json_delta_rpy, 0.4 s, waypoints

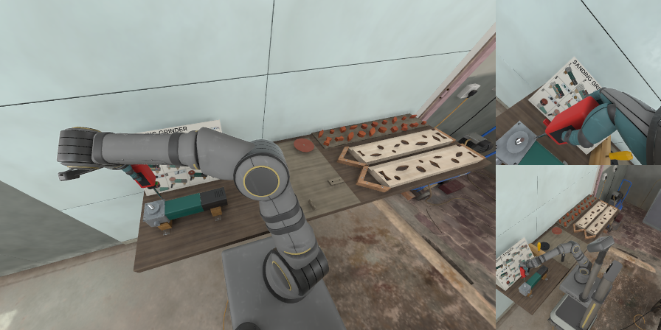R 401 371 281, 0 0 -100, 100 -1 0, 36, tips 13 15 104, 18 63 105, 3 63 105. Base. Camera 14 139 674, 63 -17 -76, -27 -96 0

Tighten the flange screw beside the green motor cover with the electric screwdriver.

{"arm": {"position": {"x": -0.8, "y": -0.4, "z": -6.4}, "rotation": {"roll": 0.3, "pitch": 0.0, "yaw": 0.9}, "grip": 0.26, "thumb": {"thumb_x": 2.9, "thumb_y": 32.4, "thumb_z": -11.1}, "index": {"index_x": -1.2, "index_y": -21.8, "index_z": -7.0}, "middle": {"middle_x": 0.4, "middle_y": -12.7, "middle_z": -3.9}}, "base": {"forward": -0.1, "left": 0.1, "turn_left": 0.0}}
